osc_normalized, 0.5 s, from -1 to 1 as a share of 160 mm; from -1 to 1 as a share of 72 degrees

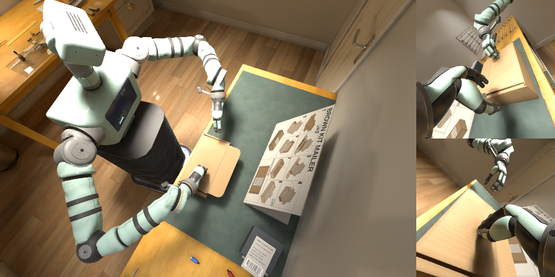R 462 -147 940, 8 25 -96, 32 91 26, 0, tips 13 36 104, 18 44 105, 4 40 105. L 473 65 983, 9 -24 -97, -30 92 -26, 49, tips 13 -8 104, 18 -70 105, 3 -70 105. Base. Camera 601 -324 1734, -18 38 -91, 96 28 -7

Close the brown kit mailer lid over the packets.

[0.006, -0.002, -0.009, 0.000, 0.000, 0.000, 1.00, 0.022, 0.138, -0.071, -0.006, -0.091, -0.049, 0.001, -0.043, -0.021, -0.035, -0.065, -0.019, -0.020, -0.013, 0.008, -0.23, 0.000, 0.000, 0.000, 0.000, 0.000, 0.000, 0.000, 0.000, 0.000, 0.000, 0.000, 0.000]
